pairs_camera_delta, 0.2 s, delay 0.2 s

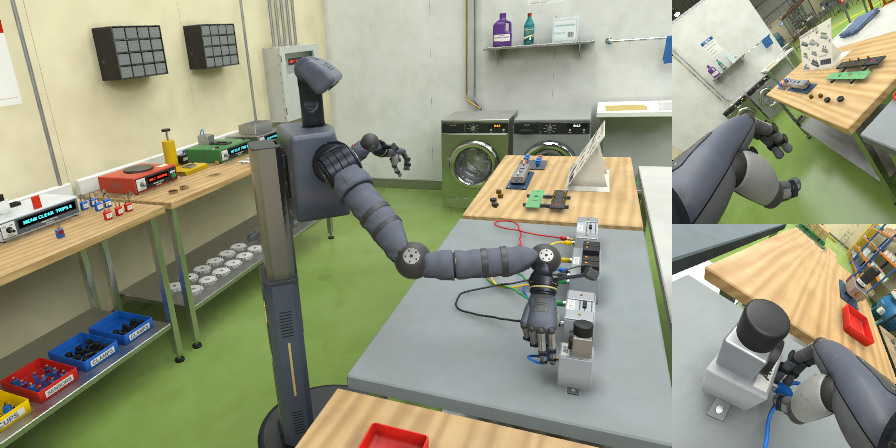R 490 300 1223, 15 95 27, -46 31 -83, 13, tips 12 35 124, 24 63 126, 7 63 126, -10 42 56, -22 42 51. L 277 -222 2204, 35 79 50, -64 60 -49, 33, tips 15 -23 124, 23 -71 125, 6 -70 126, -10 -40 66, -21 -39 59. Base. Camera 778, -8 -94 -33

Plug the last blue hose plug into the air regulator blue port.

R: position x=-15 y=+1 z=+7 rotation rx=-15.1 ry=+10.9 rz=-25.5 grip=+11 thumb thumb_x=+2 thumb_y=-7 thumb_z=+0 index index_x=+0 index_y=+3 index_z=+0 middle middle_x=+0 middle_y=+4 middle_z=-1 ring ring_x=+0 ring_y=+0 ring_z=+3 little little_x=+0 little_y=-2 little_z=+3 | L: position x=-1 y=-1 z=+0 rotation rx=+0.0 ry=+0.0 rz=-0.1 grip=-1 thumb thumb_x=+0 thumb_y=+0 thumb_z=+0 index index_x=+0 index_y=+0 index_z=+0 middle middle_x=+0 middle_y=+0 middle_z=+0 ring ring_x=+0 ring_y=+0 ring_z=+0 little little_x=+0 little_y=+0 little_z=-1 | base forward=+0 left=+0 turn_left=+0.0
